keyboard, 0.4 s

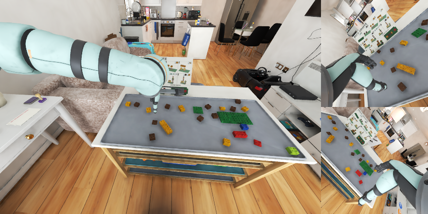R 436 169 121, 0 100 0, 0 0 100, 81, tips 13 -10 103, 18 89 104, 3 90 105. L -25 292 326, 0 100 0, 12 0 -99, 55, tips 13 -6 105, 18 -73 106, 4 -73 105. Base. Head 0 31. Camera 552, 0 68 73, 100 0 0

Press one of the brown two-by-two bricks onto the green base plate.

L> a10 f91 w2 q3
